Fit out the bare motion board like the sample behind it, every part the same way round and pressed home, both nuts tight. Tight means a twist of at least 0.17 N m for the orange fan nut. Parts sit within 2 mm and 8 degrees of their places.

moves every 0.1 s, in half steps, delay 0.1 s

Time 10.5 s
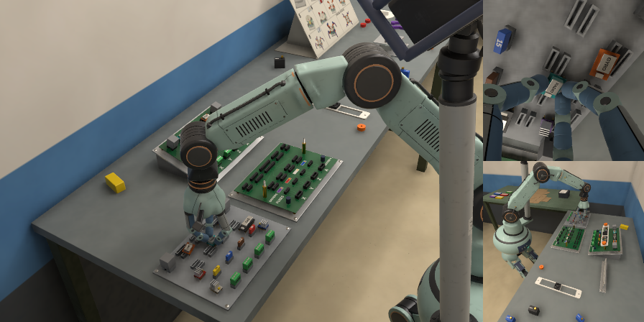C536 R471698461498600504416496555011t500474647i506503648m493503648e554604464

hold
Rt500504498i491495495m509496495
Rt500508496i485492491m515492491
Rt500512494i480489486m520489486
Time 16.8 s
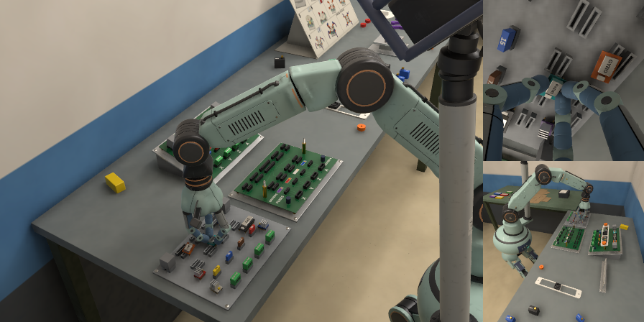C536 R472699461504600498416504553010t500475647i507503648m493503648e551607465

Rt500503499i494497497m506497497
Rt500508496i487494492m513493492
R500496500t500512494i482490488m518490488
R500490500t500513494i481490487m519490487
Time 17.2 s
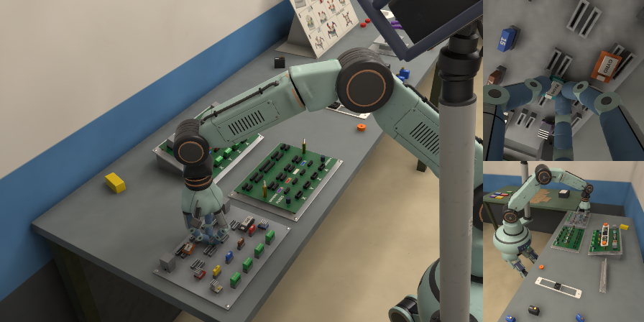C536 R472699461504600498416504553008t500477646i506503647m494503647e551607465

R500484500
R500482500
hold
hold
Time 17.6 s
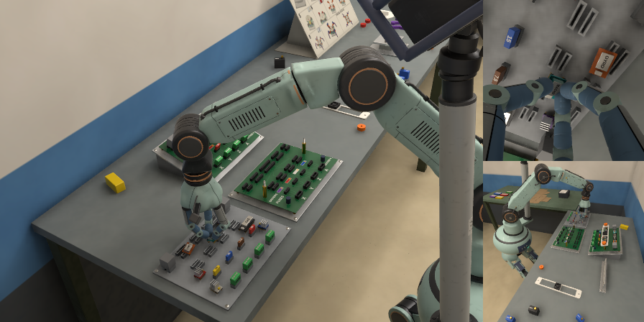C536 R471695461504600498416504553005t500479645i505502647m495502647e552606465

R500500500
hold
R503496503
R508484516501500502500
R517470536504500505500
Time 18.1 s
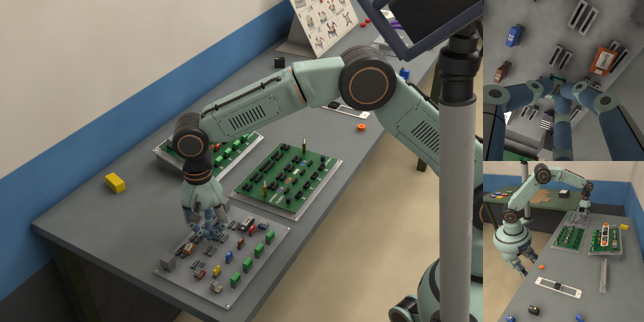C536 R472695461504600498416504553005t500479645i505502647m495502647e552606465

R531468562506500508500
R545474588507500512500t500508497
R552482605509500514500
R555488613509500514500t500504499i485493491m515493491
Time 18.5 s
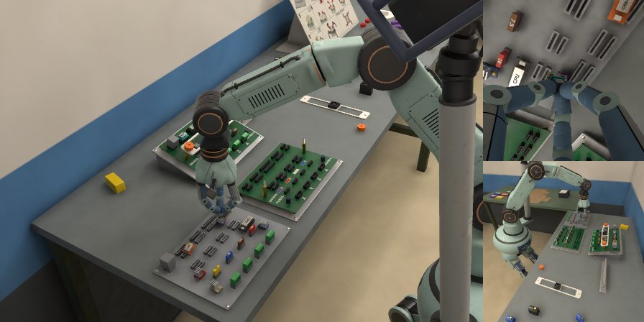C536 R478689474498600502416497553003t500482644i505501647m495501647e562598470

R557494614509500514500t500500501i490496495m510496495
R557498612512500514500t500499501i491497495m509496495
R553502607512502514500
R546508595509502511500t500502500i490496495m510496495
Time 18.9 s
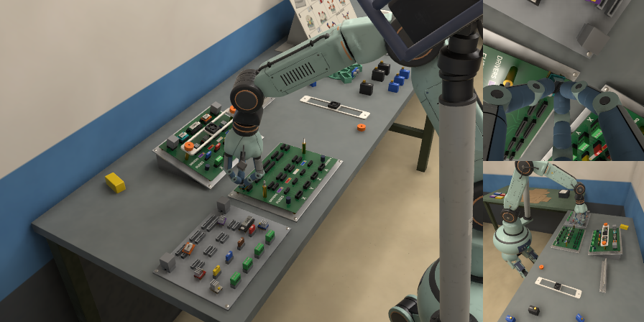C536 R491688502485598509417483553005t500480645i506501647m494501647e576590476

R532516570506500508500t500503499
R520522543505500506500
R508514519i489496495
hold
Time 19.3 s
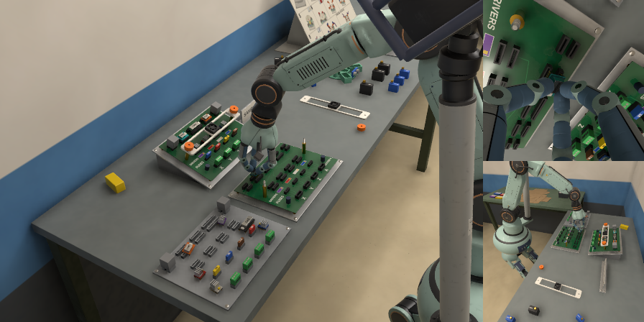C536 R498691515479597513418476552005t500480646i506501648m494501648e582588479

Ri489496494m511496494
hold
R500502500503500503500t500504499
R506502498514498523500
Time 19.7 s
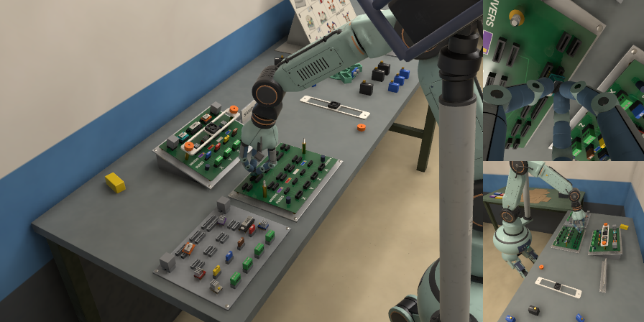C536 R498691516479597514418475552005t500480646i506501648m494501648e582588479

R509502495524496538500
R509498492516498528500
hold
R498500501501500502500
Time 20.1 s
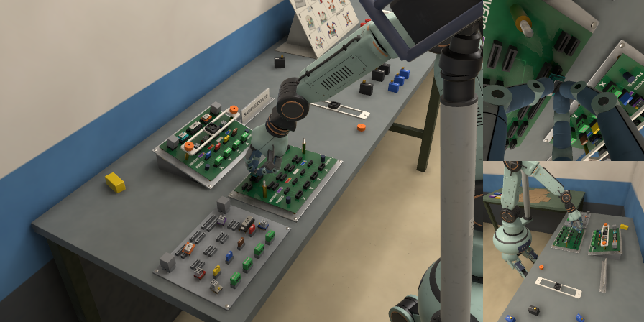C536 R499691515461589524424454547005t500480646i506501648m494501648e589584476

hold
hold
R502502499497500497500
R499504498495500497500
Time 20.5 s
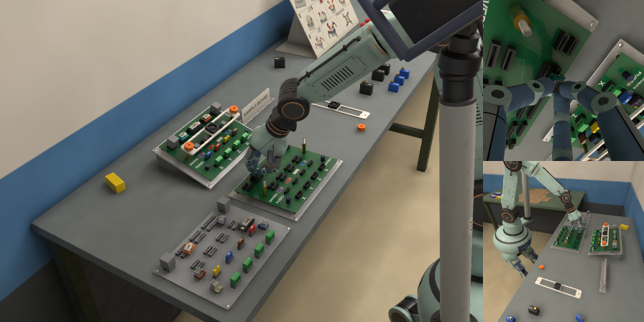C536 R498691515461589524424454546005t500480646i506501648m494501648e589584476

R499506498
R500510500
R500516503
R500524503
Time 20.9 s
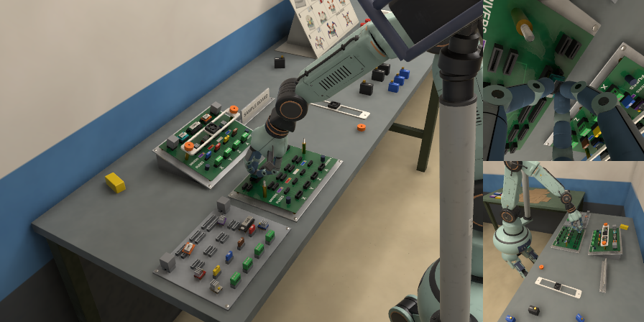C536 R498692514462590522424456547005t500480646i506501648m495501648e589584477

R498532501
R498538501
R497536503
hold
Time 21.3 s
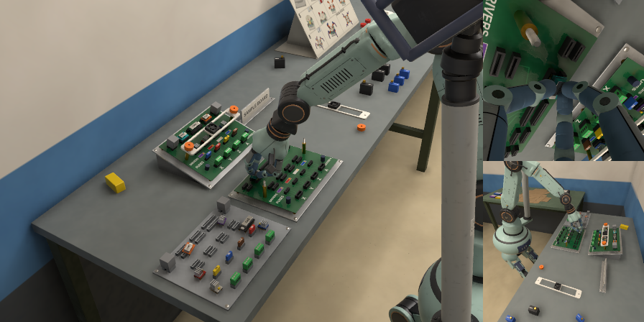C536 R499694514461589522424455547005t500483644i506503649m496505647e588585477

R495524504
R495512504
R495504504
R497500503
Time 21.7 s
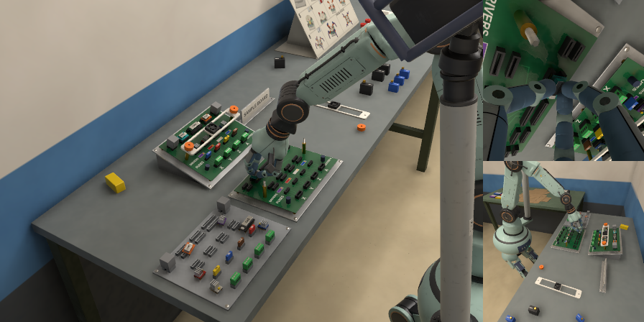C536 R499693514462590522424456547005t500482645i507503649m496504647e588585477

R497500503
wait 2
Rt500495499i502503500m497502500
Rt500496498
Rt500495499i501503500
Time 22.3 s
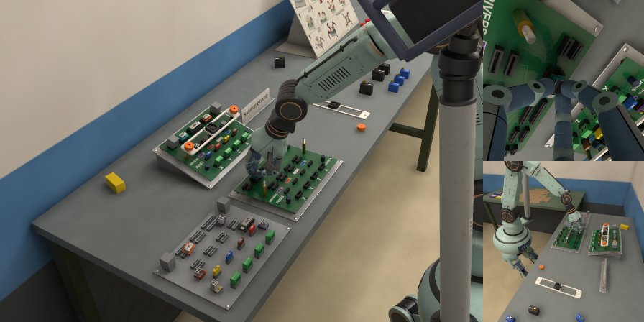C536 R499693514462590522423456547005t500480645i507501648m495502647e588585477

Rt500492500i499501499m500500499
Rt500491502i498500498m501499498
Rm502499498
Rt500497502i498500498
